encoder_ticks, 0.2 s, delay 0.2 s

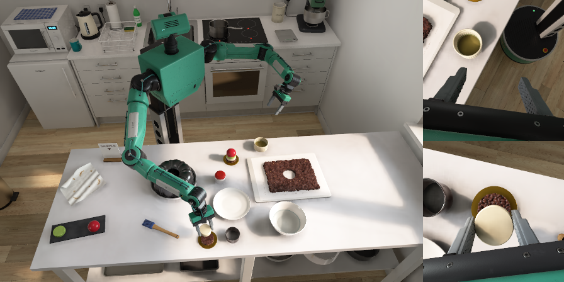R joints 59 43 -61 63 57 -69 36, 769 -456 75, 33 -10 -94, -32 -95 -1, 55. L joints 63 63 -62 96 108 -91 -82, 547 335 221, -19 -46 -87, -92 40 -1, 80. Torso joints 795. Base. Camera 1311 -909 1443, -50 47 -73, 71 71 -2
2724,2539,1350,2761,2691,1266,2455,55,2767,2761,1345,3141,3278,1016,1112,80,795,0,0,2048

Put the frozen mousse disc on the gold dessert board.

2726,2499,1331,2672,2698,1317,2422,53,2767,2762,1345,3142,3278,1017,1112,80,796,0,0,2048
